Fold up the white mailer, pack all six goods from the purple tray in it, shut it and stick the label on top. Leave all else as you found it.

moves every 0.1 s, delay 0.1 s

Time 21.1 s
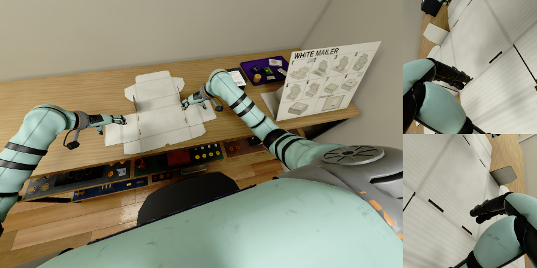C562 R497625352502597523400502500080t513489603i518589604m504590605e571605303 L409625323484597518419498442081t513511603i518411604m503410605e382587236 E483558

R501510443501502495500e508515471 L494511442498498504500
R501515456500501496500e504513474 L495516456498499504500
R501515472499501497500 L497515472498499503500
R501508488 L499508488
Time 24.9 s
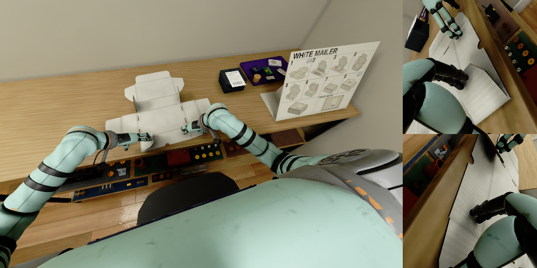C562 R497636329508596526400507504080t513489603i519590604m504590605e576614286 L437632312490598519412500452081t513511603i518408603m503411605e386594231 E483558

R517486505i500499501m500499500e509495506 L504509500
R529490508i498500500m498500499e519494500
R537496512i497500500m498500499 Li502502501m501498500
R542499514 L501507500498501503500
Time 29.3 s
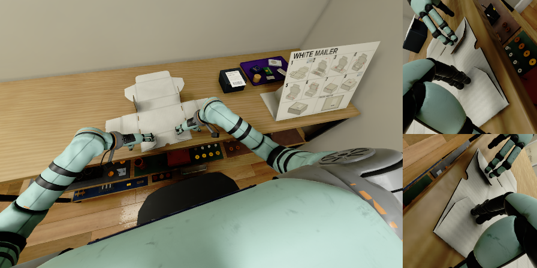C562 R490635330498598521401500487080t513489603i517591603m502588605e573612291 L439635313492598520412503452081t513511603i517414605m504410605e388596231 E483558

Ri501497501 Li506513503
Ri502497501m503502500 Li507513503
Rm503502501
R503499501i503497502m503503501 L495501497t500495501i502511501m500506500
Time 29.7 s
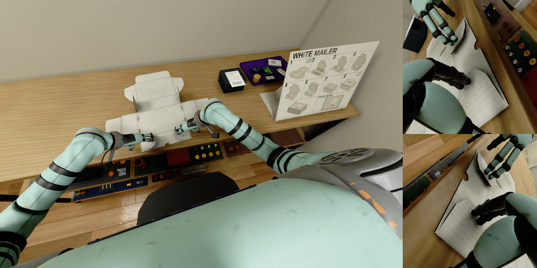C562 R490635330496598522401498487080t513489603i516591603m502588605e573613290 L439635313492598520412502452081t513511603i517414605m504410605e388597232 E483558

R509484502499502497500i503496502m503504501 L490487495498500503500t500489501i501514500m500512500e492491499
R516472505499503499500m503502500 L482475493499498501500t500488501i499512500m500513500e487485494
R526471507500502501500i500499500m500499499 L476471490500498500500t500487500i499508499m500513500
R525478514499502501500i499501499e516489509 L475476497500499499500t500488500i499504500m500512500
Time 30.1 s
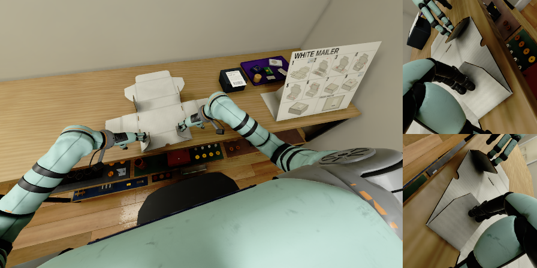C562 R496627331497598521401499490080t513489603i519587605m505591606e578610292 L434627310491598519413501450062t513500605i518428606m504422605e385593228 E483558

R515485528497501501500m499499500e503488517 L477483513500501499500t500489500i499504500m500511500
R501492539496500500500i499504499e490486526 L480489530500504500500t500495500i500504500m500505500
R489496544495499500500e479485531 L486492542500506500500t500496500m500503500
R476500536495499500500e470488528 L493494545500507500500t500496500i500503500
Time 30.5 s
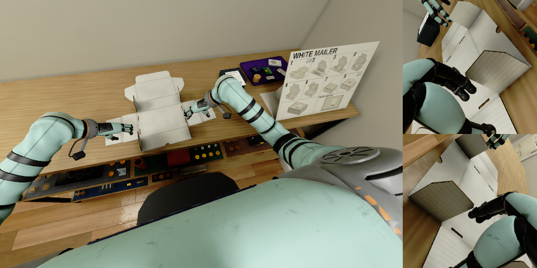C562 R499622345496599516400497491080t513489603i518587605m504590605e579605300 L423621319492598519412502453043t513489605i518433605m504433605e380586233 E483558

R463505520495501499500e462493520 L501496542501507501500t501485498i500510499m500506499
R452508505495502499500e455496513 L506497538503507503500t500499500i500502500m500501500
R445511496496502499500e451497508 L509498537503506503500i500498500
R441513492496502499500e449496504 L509500536503505503500
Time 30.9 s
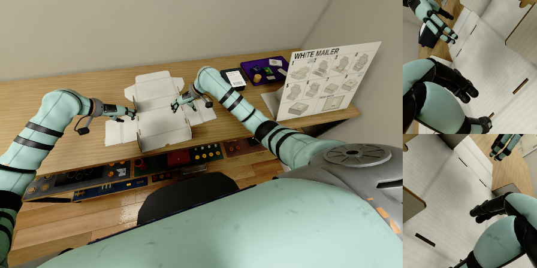C562 R482626352498600507400498492080t513489603i518589604m504590605e563601309 L424620338493597521407502464031t513482604i518439605m504437605e386585250 E483558

R442514491495502499500e452490506 L507501534503505502500
R453514492496502499500e466485509 L503503532
R472515495e482488507 L498505529501501501500
R488515497500501501500e494493505 L495506526
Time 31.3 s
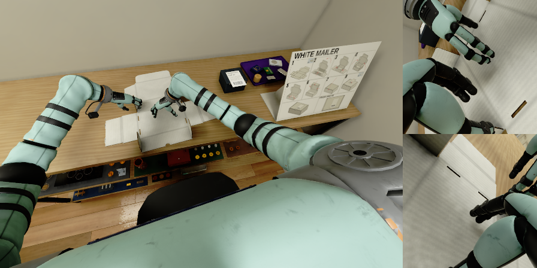C562 R460632349500600500400500495080t513489603i518589604m504590605e544596312 L426622353493597524405501469038t513486605i518435605m504435605e395584265 E483558

R497515497e500495504 L495506524
R501511498e501497502 L494506524
R502507499e500499501 L493506525
L494506520
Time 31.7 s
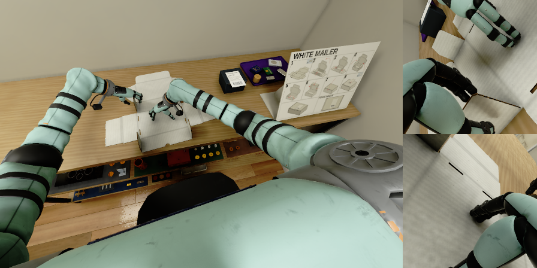C562 R457637349498600500400498495080t513489603i518589604m504591604e543594315 L422625365493597524405501470038t513486605i518435605m504435605e402580276 E483558

Rm500498501 L497503510
hold
hold
hold
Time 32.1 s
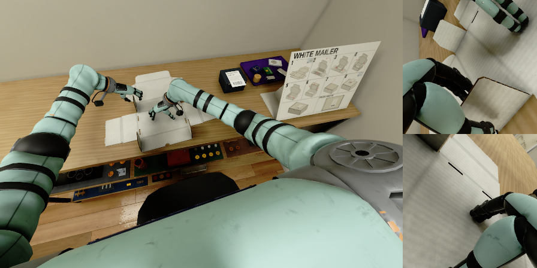C562 R457637349498600500400498495080t513489603i518589604m504590604e543594315 L421626369493597525405500469038t513486605i518435605m504435605e407577282 E483558

R501506499m499498502 L500500499
hold
Rt500502500 L499500500
Rt500502501
Rm498498502 L500500500
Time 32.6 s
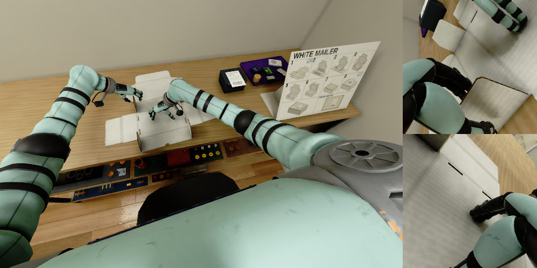C562 R457637349497600500400497495080t513489603i518589604m504590605e543594315 L421626369492597525405500469038t513486605i518435605m504435605e407577282 E483558

Rm498497502
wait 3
Rt500503501
hold
hold
Lt500496500i500503500m500503500
Lt500495500i500505500m500505500
Lt500495500i500505500
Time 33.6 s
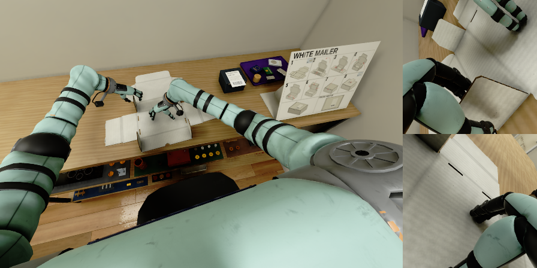C562 R457637349497600500400497495080t513489603i518589604m504590605e543594315 L421626369492597525405500469036t513485605i518437605m504437605e407577282 E483558

Lt500495500i500505500m500505500
Rm498497502 Lt500496500i500505500m500504500
Rt500503501 Lt500496500i500505500m500504500
Lt500496500i500505500m500504500
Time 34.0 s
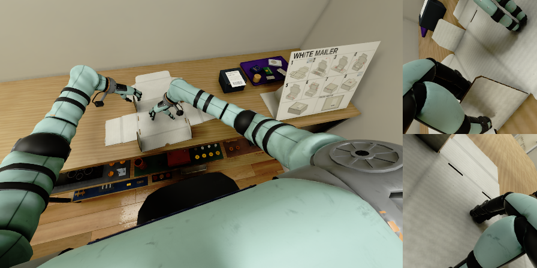C562 R457636349497600500400497495080t513489603i518589604m504590605e543594315 L421626369492597525405500469024t513479605i518443605m504442605e407577282 E483558

Lt500495500i500505500m500504500
Li500505500m500505500
Lt500495500i500505500m500505500
Rm498496501 Lt500495500i500505500m500505500
